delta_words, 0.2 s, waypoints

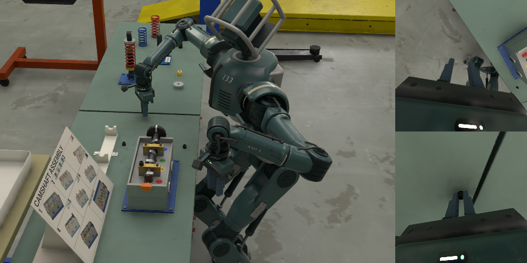R -214 1204 1983, 0 100 0, -43 -1 90, 12. L 72 987 1196, 0 100 0, -57 0 82, 33. Base. Camera 1229, 1 55 84, 100 -2 0

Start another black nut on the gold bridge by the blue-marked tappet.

R right 3 up 35 near 14 cw 1 close 12 L up 1 away 1 tipaway 0 B500500500
